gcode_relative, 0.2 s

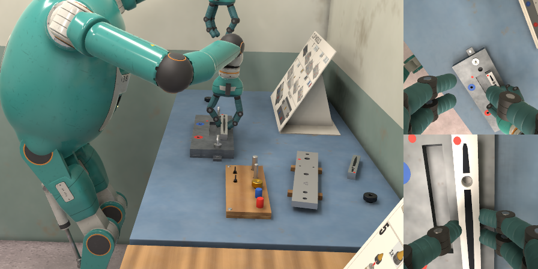R 463 -134 51, -5 3 -100, 100 -3 -5, 14, tips 0 -17 144, 12 14 146, -12 14 146. L 452 38 295, 1 -1 -100, 82 -57 1, 30, tips 0 24 145, 12 -22 147, -12 -22 147. Base. Camera 391 -1570 533, 0 94 -34, 100 0 2

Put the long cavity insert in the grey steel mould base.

T1 G91 G1 X1.1 Y-0.2 Z-2.4 A0.0 B0.0 C0.0 S0.0
T2 G91 G1 X0.0 Y0.0 Z0.0 A0.0 B0.0 C0.0 S30.0
